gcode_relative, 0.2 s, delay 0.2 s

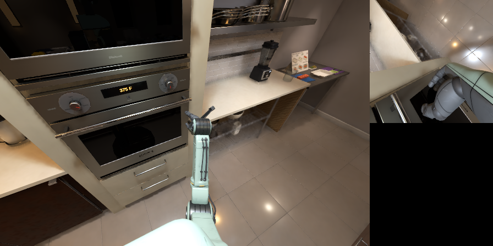R 344 638 1215, -6 99 -12, 41 -9 -91, 50, tips 19 21 148, 27 91 150, 5 91 150, -16 91 146. Base. Head 66 42. Camera 64 77 1735, 30 68 -67, 91 -41 0

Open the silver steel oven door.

G91 G1 X-4.3 Y14.7 Z9.4 A3.4 B7.0 C-1.6 S50.2
